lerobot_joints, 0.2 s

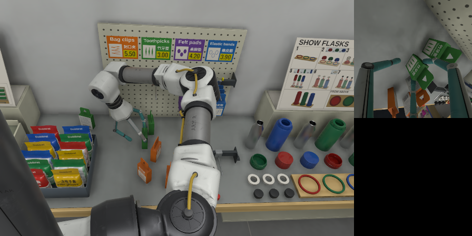R joints 96 25 -113 75 -95 91 -33, 578 -192 58, -5 -42 -91, -11 -90 42, 68, tips 0 -47 200, 35 18 200, -30 19 200. Torso joints 353. Base. Camera -147 -108 925, 66 -21 -72, -22 -97 9
{"j1.pos": 96.3, "j2.pos": 24.9, "j3.pos": -113.2, "j4.pos": 75.4, "j5.pos": -94.6, "j6.pos": 91.1, "j7.pos": -32.6, "grip.pos": 39, "thumb_x.pos": 0.0, "thumb_y.pos": -46.8, "thumb_z.pos": 199.8, "index_x.pos": 34.7, "index_y.pos": 18.2, "index_z.pos": 200.1, "middle_x.pos": -30.2, "middle_y.pos": 18.6, "middle_z.pos": 200.2, "t1.pos": 352.8, "forward.pos": 0.0, "left.pos": 0.0, "turn_left.pos": 0.0}

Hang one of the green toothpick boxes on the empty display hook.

{"j1.pos": 98.4, "j2.pos": 25.1, "j3.pos": -113.7, "j4.pos": 76.3, "j5.pos": -93.1, "j6.pos": 91.8, "j7.pos": -32.8, "grip.pos": 31, "thumb_x.pos": 0.0, "thumb_y.pos": -46.7, "thumb_z.pos": 199.8, "index_x.pos": 29.0, "index_y.pos": 16.4, "index_z.pos": 199.5, "middle_x.pos": -22.4, "middle_y.pos": 17.5, "middle_z.pos": 199.2, "t1.pos": 353.0, "forward.pos": 0.0, "left.pos": -0.1, "turn_left.pos": 0.0}
